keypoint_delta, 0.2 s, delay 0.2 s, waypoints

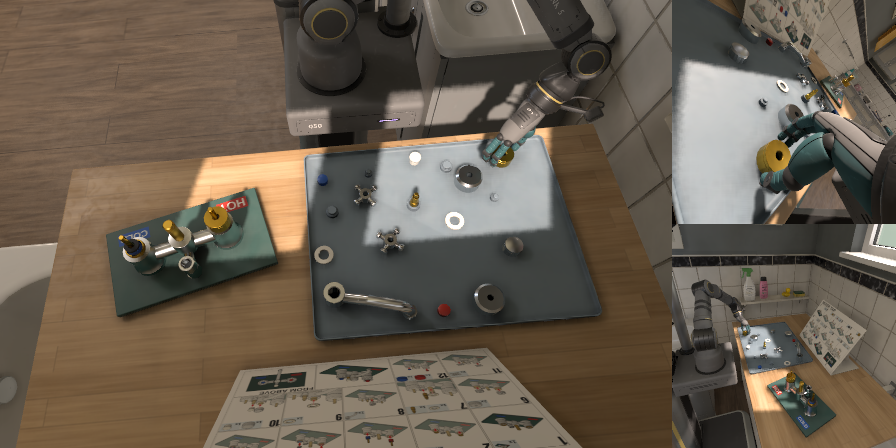R 314 734 486, 0 100 0, -86 0 -51, 48, tips 12 9 104, 20 70 105, 5 69 105. Base. Camera 1600, -3 91 41, 100 3 0

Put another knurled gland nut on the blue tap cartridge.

R500502500493501496507501505t500505500i500495500m500495500 B501500500
